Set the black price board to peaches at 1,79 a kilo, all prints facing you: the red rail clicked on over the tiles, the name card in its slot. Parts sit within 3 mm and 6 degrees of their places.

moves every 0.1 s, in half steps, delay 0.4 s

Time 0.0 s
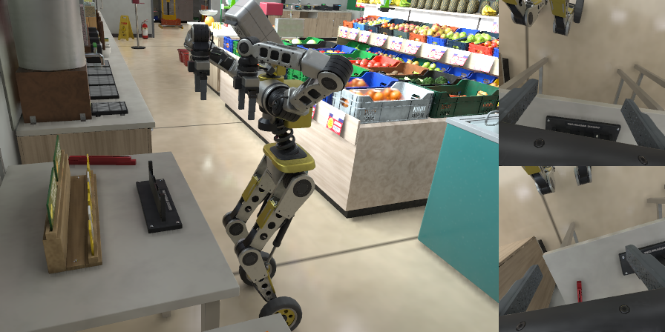C524 R463596625500600500527500404110e452559694 L505600585500600500527500404110e567556550

hold
B500500503
B500500512
B500500524
R501500498 B500500535
L501500498 B500500546
B500500555
R501500498 B500500563
B500500569
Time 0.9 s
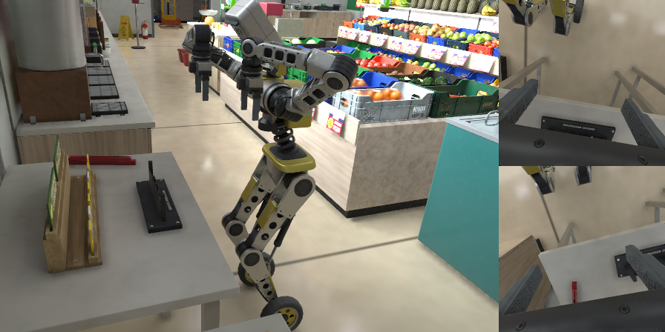C524 R464596621500600500532500405110e451559691 L509600583500600500532500405110e571556551

L502500501 B500500573
B500500576
B500500577
B500500575
B500500572
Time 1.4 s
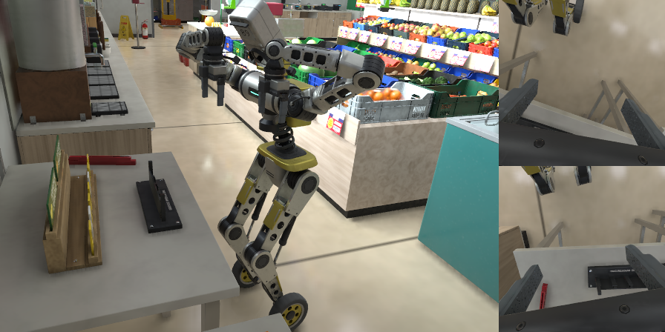C524 R476596605500600500553500415110e447559671 L528600578500600500553500415110e595556561

L500500500 B500500567
B500500560
B500500552
B500500542
B500500532
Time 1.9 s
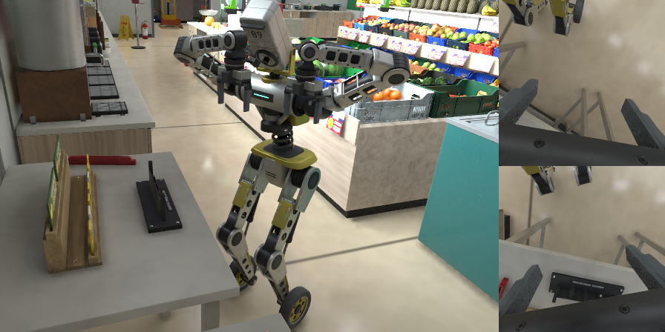C524 R495596590500600500575500433110e448559644 L552600579500600500575500433110e621556581

L498500499 B500500520
R499500502 B500500509
R497500500 B504500508
B513500518
B523501533
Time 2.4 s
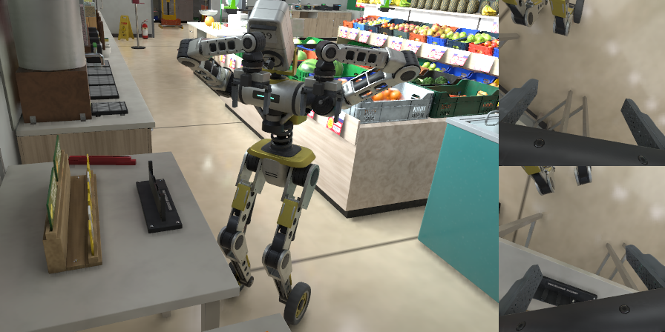C524 R508596584500600500585500447110e453559628 L566600582500600500585500447110e635556598

B532501546
B540502556
L500500500 B545503565
R501500498 B549503571
B551503573
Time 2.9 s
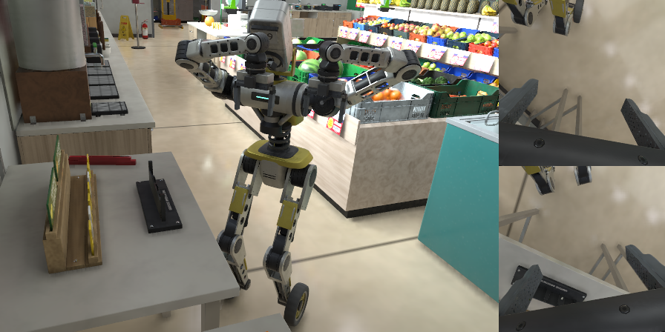C524 R511596575500600500589500453110e453559618 L569600579500600500589500454110e637556600

B550503572
B547503569
R502500501 B543503563
B537502554
B530502543
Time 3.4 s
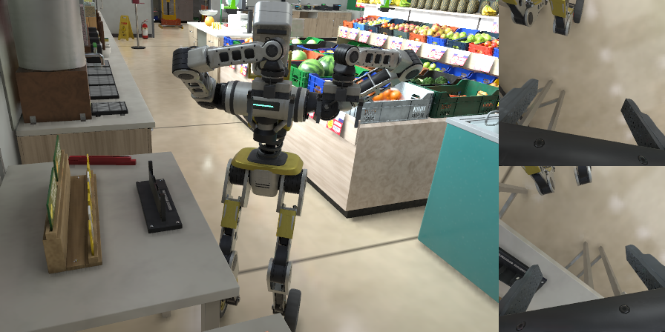C524 R523596547500600500597500478110e457559576 L579600566500600500598500478110e639556603

B521501530
B511500516
R497500503 L499500502 B503500502
B501500492
B503500484
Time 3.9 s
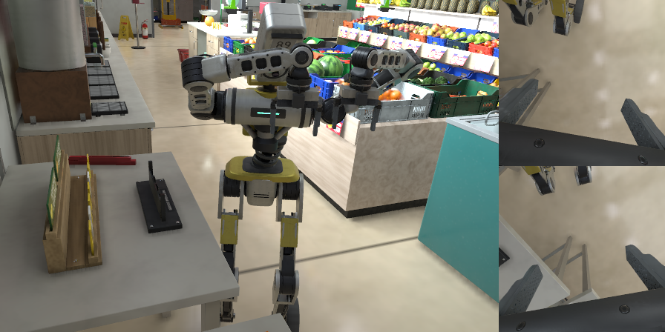C524 R539596528500600500600500498110e469559539 L589600557500600500600500499110e640556607

L500500497 B506500476
R498500496 B508500468
B510499461
B512499454
L498500499 B514499447
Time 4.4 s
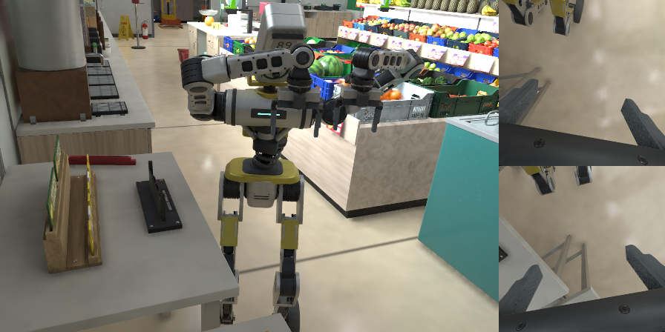C524 R538596526500600500600500497110e469559536 L588600554500600500600500497110e640556604

B515499440
B516499435
B517499431
B518499427
L498500499 B519499423
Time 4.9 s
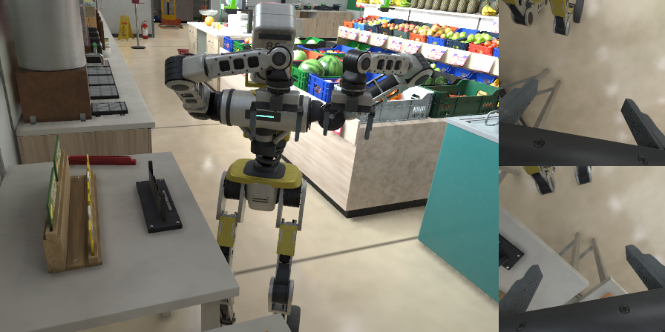C524 R522596518500600500598500479110e457559540 L577600537500600500598500480110e637556580

R499500502 B519499421
B519498419
B520498418
B520499418
B520499420
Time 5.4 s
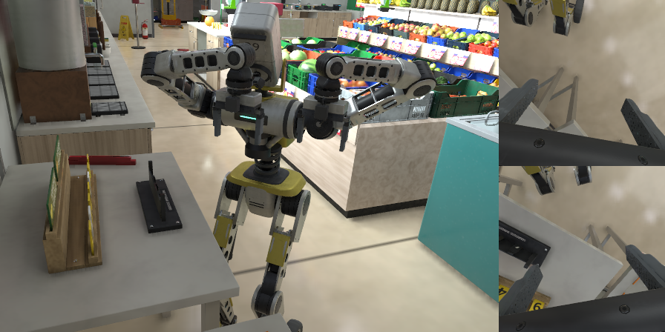C524 R495596513500600500588500453110e439559551 L553600515500600500589500453110e623556541

R500500500 B519498422
B519498424
B518499427
B517499431
B516499436
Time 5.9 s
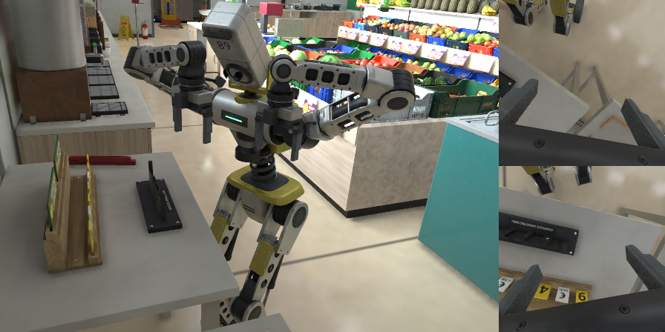C524 R465596515500600500570500428110e423559569 L521600500500600500570500429110e595555503

B514499441
B513500447
L503500500 B511500454
R501500498 B509500462
B507500470
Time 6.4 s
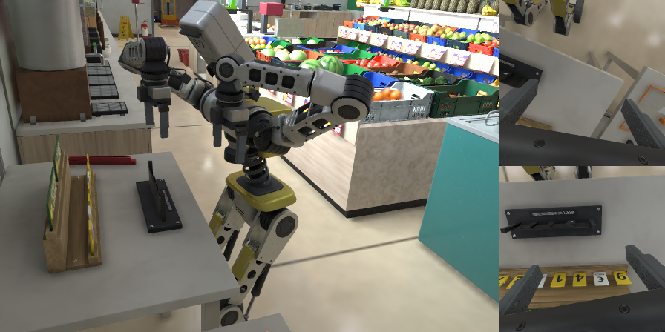C524 R440596525500600500549500413110e414559588 L490600496500600500549500413110e562555478

B506500477
R501500498 B504500485
R501500498 B502500493
L503500500
hold
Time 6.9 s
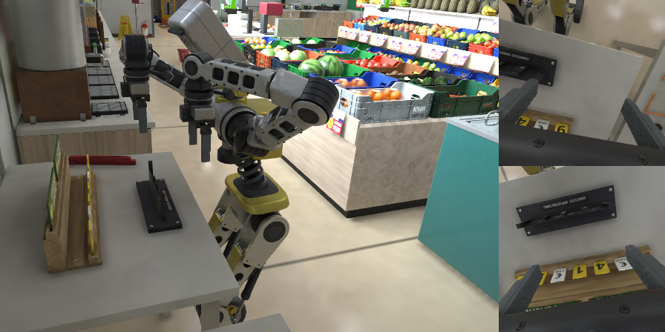C524 R428596534500600500535500406110e411559601 L473600497500600500535500406110e539556468

hold
hold
hold
L498500496502496501500
L496498489502490504500
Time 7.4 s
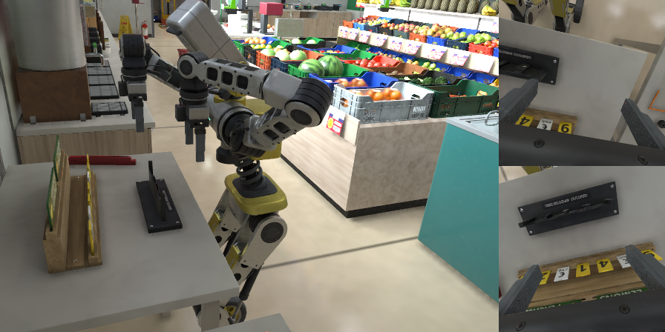C524 R426596534500600500533500406110e411559603 L471600497500600500533500406110e535556466

L494498479505482507500
L490498471508474509500
L489498463511468509500
L487502456512462510500
L482508449515458510500e505562471
L479514447518454509500e498570468
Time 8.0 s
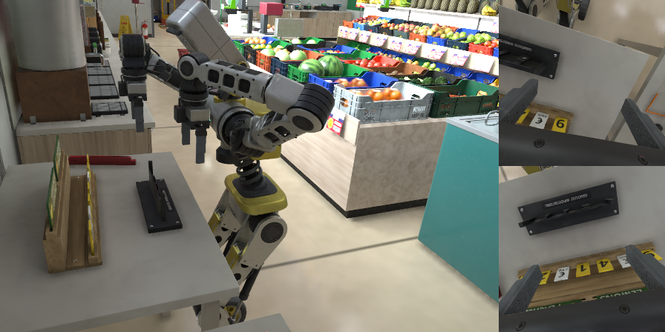C524 R426596535500600500533500406110e411559603 L470600494496600503542504410110e537559465

L474520446521450506500e492574468
L470528448522448502500e479576468
L462538451522450498500e467576468
L454546458521452494500e455572469
L450550467519454489500e444568473
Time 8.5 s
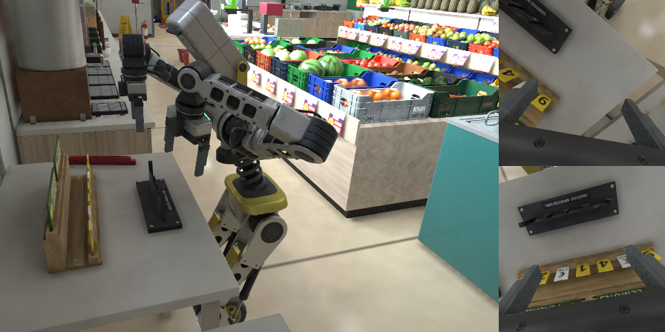C524 R426596534500600500533500406110e411559603 L465602481484598514573521435110e539574458

Re499502502 L444550478517458485500e432564476
L436552487511460483500e421554480
L431546496503464480500e417538485
L433544503499468479500e414524492
L434536509492470481500e418514496
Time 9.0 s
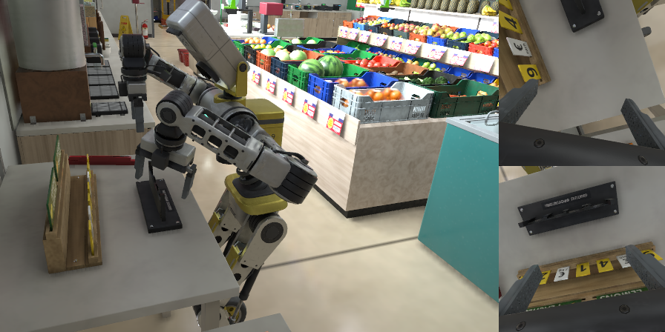C524 R426596535500600500533500406110e411559603 L453613469480595526595525479110e529594450

L437530511488472483500e419506502
L443522513487474484500e427498505
L449516513484476487500e434492509
L457512509482480491500e440490511
L465508508483484492500e454486509
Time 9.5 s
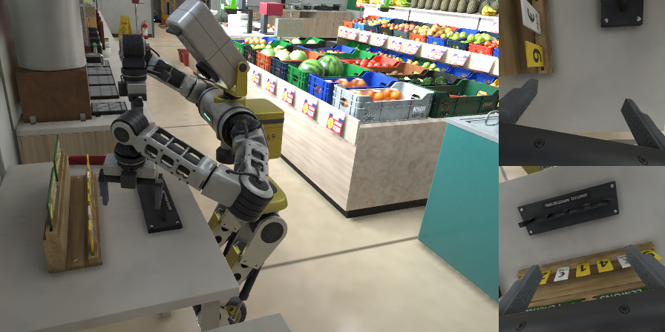C524 R426597534500600500533500406110e411559603 L435625470491597521599507511110e506604446

L472504506484488495500e462482508
L479500504487490497500
L486500502493494499500
L494500501497498500500
hold
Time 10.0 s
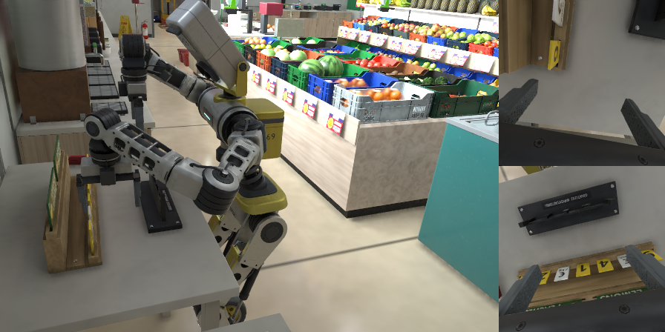C524 R426596535500600500533500406110e411559603 L423629472499600505595499530110e488602449

L502500501500500500500
hold
R500500500500500500497 L500500500500500500494
R495504509500506500500 L493502512e493494502
R491508524500512500494 L482504532500500500483e477484507
R483514543500522500500 L468506556e462474515
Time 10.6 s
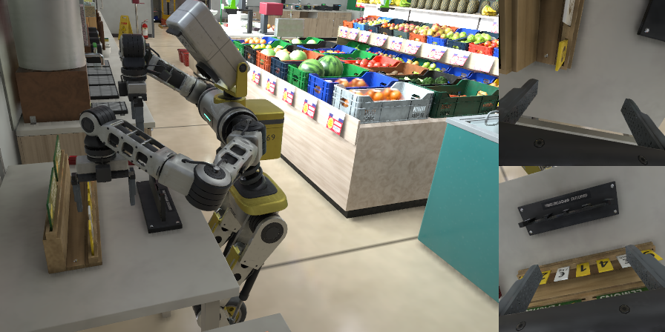C524 R426596534500600500533500406110e411559603 L420629473500600500594500534110e484600450

R478522556500532500494 L456506577500500500488e444464525
R474524564500536500500 L450508588e436472531
R472524567500536500493 L448510589500500500487e430484539
R473524566500536500500 L448510589
R473524566501536498494 L447508591502500501488
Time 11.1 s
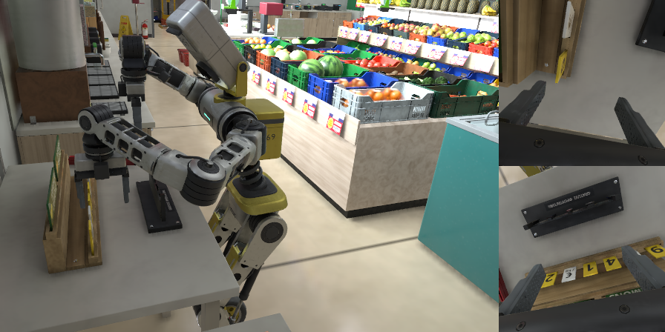C524 R425598540500600500524500403101e409560608 L417629479500600500594500534091e479597452

R474522567501536498500 L447510591
R474522567500536500494 L448510589500500500488
R473524566500536500500e505512573 L450512591
R473524566500536500494 L450514588500500500492
R474522567500536500500 L460528568
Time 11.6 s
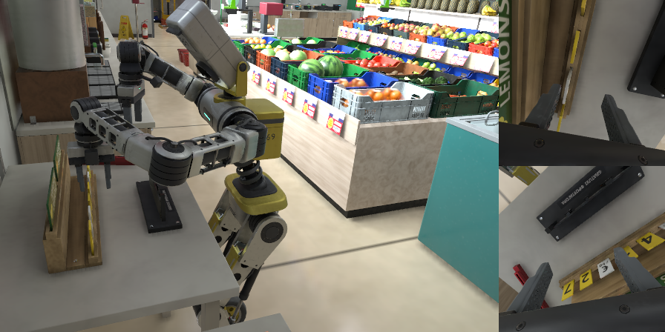C524 R417605557500600500490500401082e405562627 L402632504500600500594500534054e460593463

R474524567500536500493 L479546539
R473524566503536500500 L490556515
R473524566503536500494 L497554503
R473524566500536500500 L500540500
R474524567500536500494e528522561 L500524500
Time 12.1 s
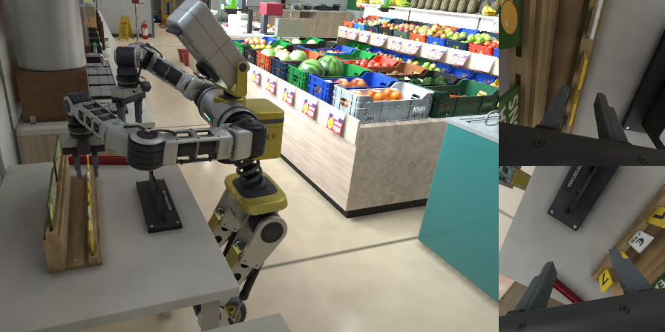C524 R410611576500600499456499410070e406567647 L389636527501600500594499534034e443593482

R473524566502536501500 L500512500
R473522566502536501494
R473524566500536500500
R474524567500536500496
R478520559500532500500
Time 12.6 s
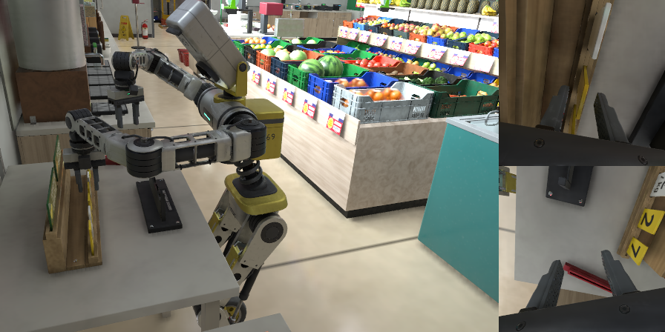C524 R403618594500600500428500431051e412574665 L388648529501600500594499534034e443599483

R482516545500524500500
R486512530502516501500
R493506518503510500500
R497502507
hold
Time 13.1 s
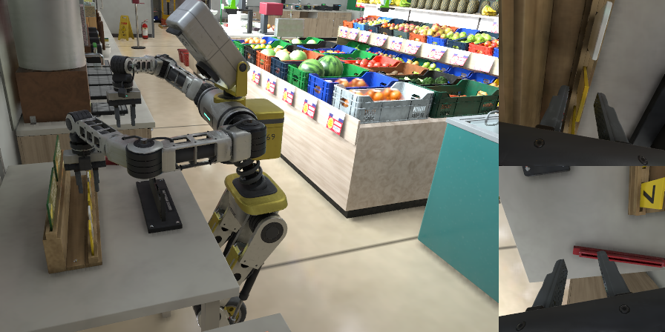C524 R396624612500600499409500458041e420583679 L388649529501600500594499534034e443600483

hold
L500500500500500500466
hold
hold
hold
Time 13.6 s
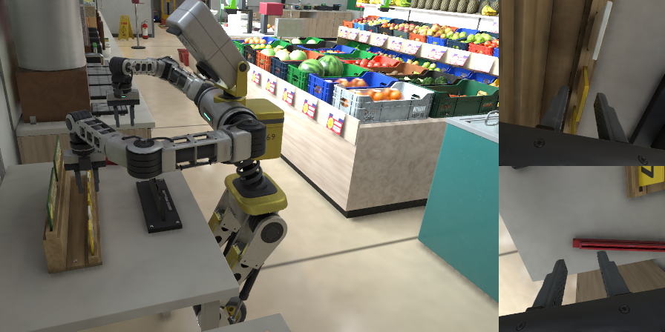C524 R394626616500600500406500466041e422585681 L388649529501600500594499534034e443600483

hold
R492502488 L500484500
R480508471 L500462500
R463514450e463480457 L512438502
R447518432e451474437 L527422504
